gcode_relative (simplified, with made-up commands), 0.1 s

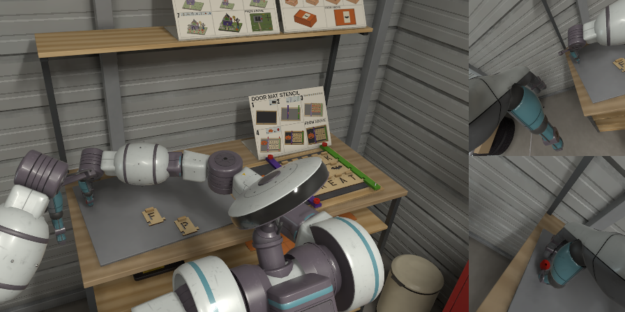R 883 345 36, -1 0 -100, 100 1 -1, 34, tips 22 31 153, 30 85 155, 6 85 155. L 455 476 303, 0 1 -100, -97 -26 0, 119, tips 21 14 152, 30 -130 154, 6 -130 154. Base. Camera -449 439 1021, 75 -40 -53, -44 -90 6

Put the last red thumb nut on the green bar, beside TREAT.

T1 G91 G1 X-0.1 Y0.2 Z-2.1 A0.0 B0.0 C0.0 S33.6
